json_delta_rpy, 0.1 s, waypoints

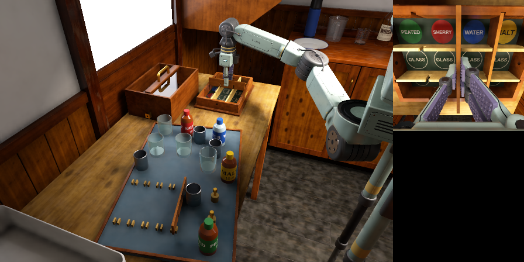R 784 -280 78, -1 -1 -100, 21 -98 1, 5. Base. Camera 251 775 665, 45 -67 -59, -83 -55 -1

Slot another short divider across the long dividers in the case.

{"arm": {"position": {"x": -0.4, "y": -0.3, "z": -11.0}, "rotation": {"roll": 0.6, "pitch": -0.8, "yaw": 0.0}, "grip": 0.00}}
